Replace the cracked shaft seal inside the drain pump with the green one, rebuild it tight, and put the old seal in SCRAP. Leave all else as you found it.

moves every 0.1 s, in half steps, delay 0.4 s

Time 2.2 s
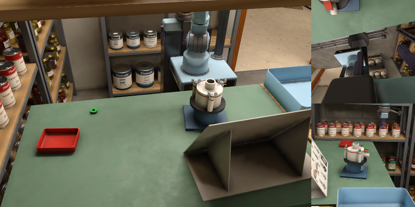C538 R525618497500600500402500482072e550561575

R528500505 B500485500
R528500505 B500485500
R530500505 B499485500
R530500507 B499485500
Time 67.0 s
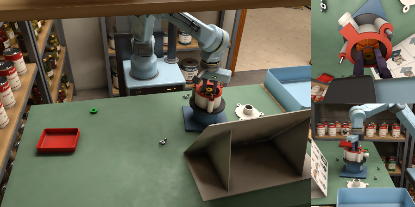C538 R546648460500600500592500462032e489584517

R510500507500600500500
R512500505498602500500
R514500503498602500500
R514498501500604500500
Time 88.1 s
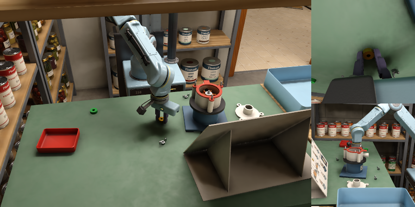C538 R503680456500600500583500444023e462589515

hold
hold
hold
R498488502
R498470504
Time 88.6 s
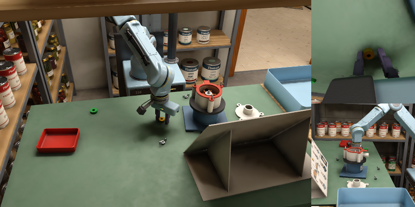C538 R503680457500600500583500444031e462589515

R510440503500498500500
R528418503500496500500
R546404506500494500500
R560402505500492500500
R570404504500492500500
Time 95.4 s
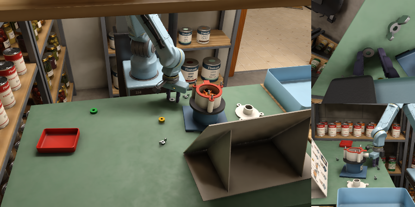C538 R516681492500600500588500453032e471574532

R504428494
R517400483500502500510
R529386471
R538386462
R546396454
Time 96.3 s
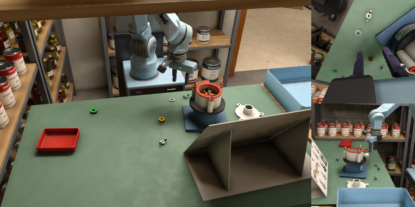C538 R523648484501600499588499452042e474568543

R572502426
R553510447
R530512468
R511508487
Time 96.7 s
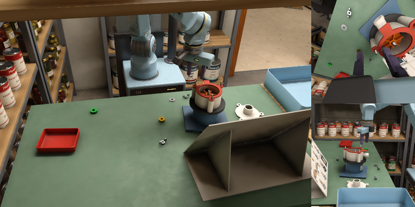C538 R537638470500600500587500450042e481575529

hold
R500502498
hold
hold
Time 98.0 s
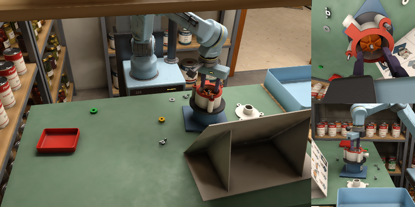C538 R545648462500600500585500448042e487583519

R504500498500500500461
hold
R500500500
hold
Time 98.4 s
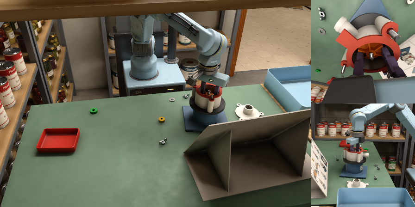C538 R546652461500600500585500448033e488584517

R500500500
hold
hold
R500478500e496498502
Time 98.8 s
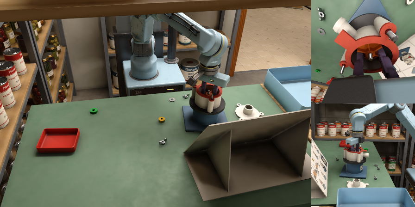C538 R546652461500600500585500448031e488585517

R500456500
R498438500
R494434502
R475448511500504500500
R451470518500506500500
R421488530502510500500
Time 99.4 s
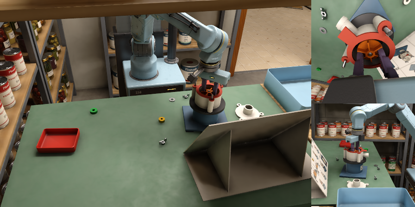C538 R546646461500600500585500448031e488583518

R402502539502512500500
R396526541500514500500
R404552539500514500500
R420578532500512500500e457490528
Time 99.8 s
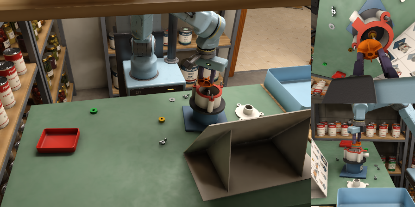C538 R538636464500600500584500445031e482577527

R435594525500512500500
R445604521500512500500
R453604518500510500500
R467596516500508500500
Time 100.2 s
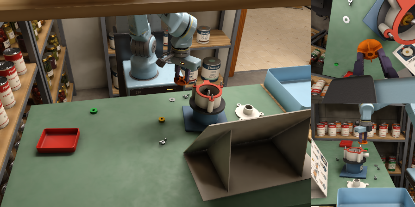C538 R517644472500600500578500437031e471571538

R478580509500506500500
R488558505
R494540502
R498524500500502500500
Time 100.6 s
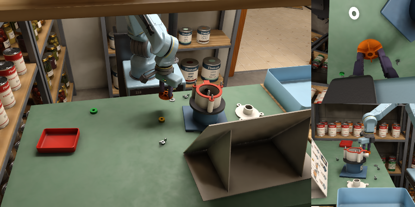C538 R505667477500600500572500431031e466574534

R500514500
hold
R500504500
hold
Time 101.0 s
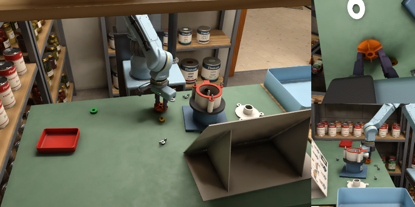C538 R503679478500600500570500429031e465577529

hold
R500500500
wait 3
R500500500500500500511
hold
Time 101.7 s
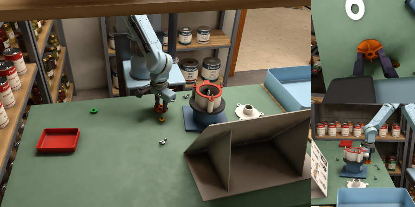C538 R503680478500600500570500429031e465577529

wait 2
R498502500
R496504504
R494504506
R496504504
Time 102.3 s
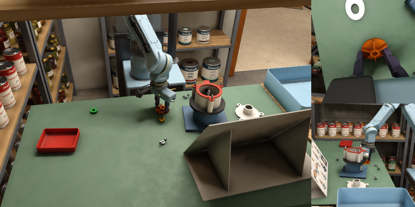C538 R503680478500600500570500429042e465577529

hold
hold
R500500500
R500492500
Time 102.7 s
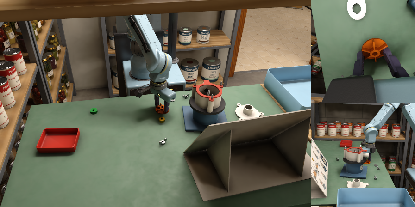C538 R502680479500600500570500429042e465577530

R502472500
R508446496500502500500
R524420491500506500500
R539402486500510500486
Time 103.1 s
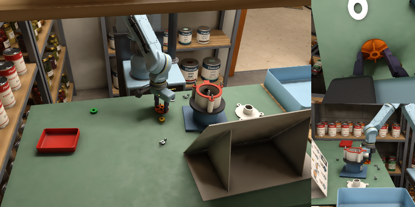C538 R502679479500600500570500429042e465577530

R555396481500512500500
R567402475500514500500
R579414470500516500500
R588426467500516500500
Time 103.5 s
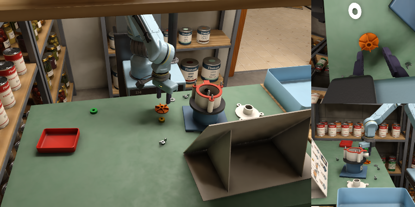C538 R509660476500600500566500425038e468572537

R596444463500514500500
R600462461500512500500
R598488463500512500500
R583504470500510500500
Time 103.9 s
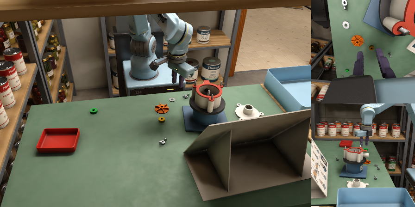C538 R524644471500600500559500419028e477572535

R553512481500506502500
R528510491500504500500
R510506496
hold
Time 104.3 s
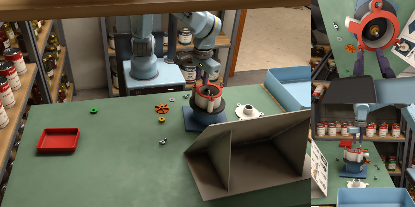C538 R544639463500600500551500414028e490579524

hold
hold
hold
hold
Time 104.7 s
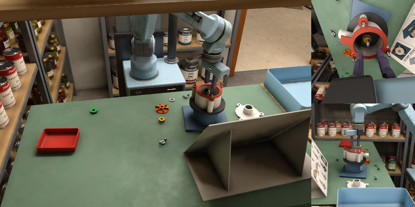C538 R547641462500600500550500413028e492581522

hold
R500516500
R500534500
R500544500
R500544500e493510486
R500544500e493512484
R500542500e497510486
R502530498e499508490
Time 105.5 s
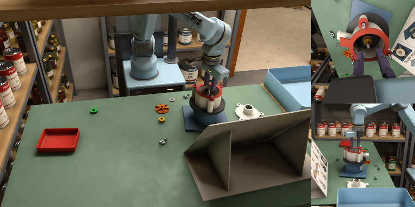C538 R547645462500600500550500413028e492582520

R502518496498500500472e502508492
R502508496
R502502498
hold
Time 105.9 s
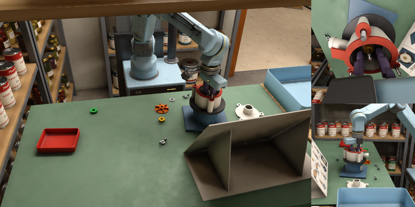C538 R548655462500600501550500413028e491584517

hold
hold
R500478500
R500456500
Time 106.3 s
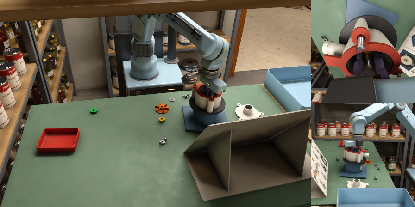C538 R548656461500600500550499413020e491585517

R496436498
R486432493
R459454480
R432486467
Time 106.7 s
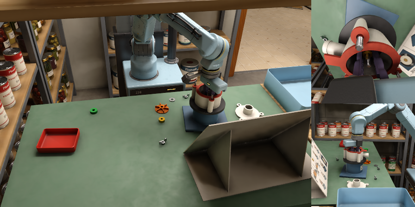C538 R548653461500600499550499413020e491584518

R414520458502500502500
R408544459
R414570460
R426584466e452528470
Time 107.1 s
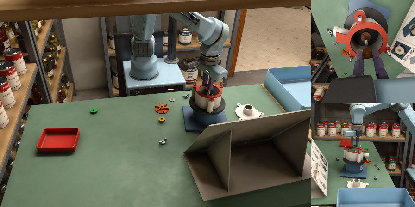C538 R542642458500600499550499413019e488581520

R432594469
R438594471
R451586476
R463572484
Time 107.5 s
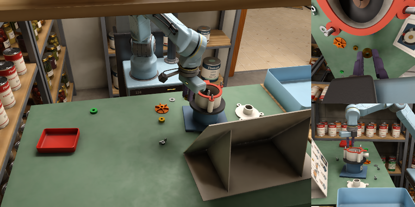C538 R523653449500600500550500413019e478586515

R480552491
R492538496
R498524498
R498516500
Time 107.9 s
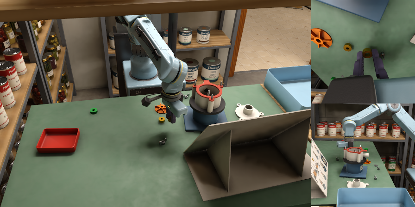C538 R510675443500600500549500413019e472593509

R500508500
hold
hold
R500500500500500500510
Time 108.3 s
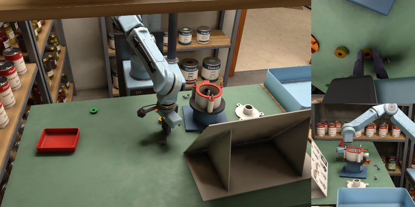C538 R509680443500600500549500413019e471596507

R500500500500500500508
hold
hold
hold
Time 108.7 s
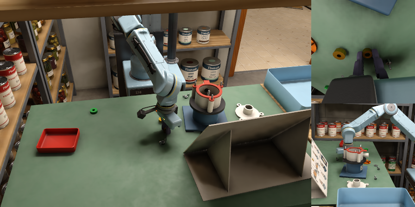C538 R509681443500600500550500413020e471596507

hold
R500484504
R502464508
R521436517
R541416522500500500507
R560406531
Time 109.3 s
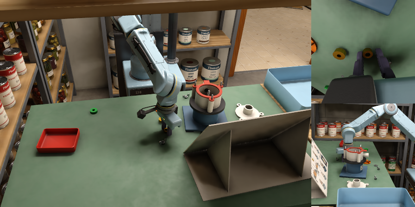C538 R509681443500600500549500413028e471595508

R568406533
R574406536e536470530
R574408536
R570420535
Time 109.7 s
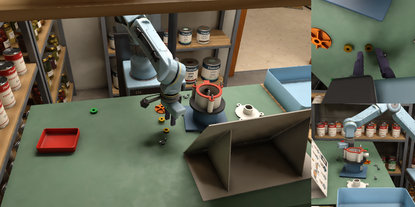C538 R515666447500600499550500413032e476587514

R572436534
R566470531
R560496529
R545510522
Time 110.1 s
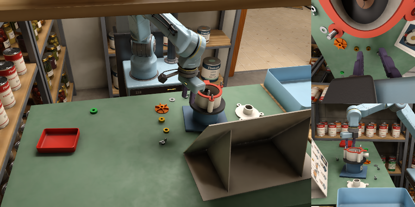C538 R530645455500600499550500413035e484581521

R529508515
R512504507
hold
R500500500
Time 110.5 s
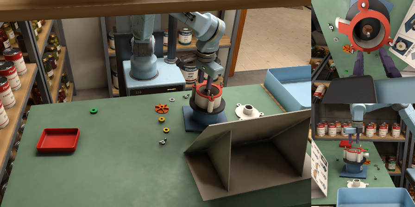C538 R545640462499600500550500413035e491580522

hold
hold
hold
hold
